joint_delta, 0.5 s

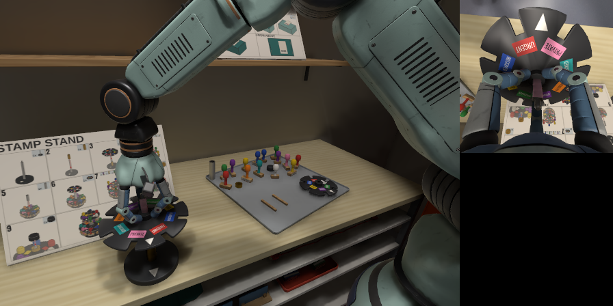R joints -35 34 89 -4 51 -11, 452 322 157, 2 2 -100, 66 75 3, 24, tips 0 -19 144, 17 9 144, -18 11 145. Torso joints 308. Base. Camera 21 451 493, 69 -60 -41, -65 -76 3

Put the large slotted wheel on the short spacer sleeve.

R480528489425511572485t500508497i484495492m517490491 B500500500
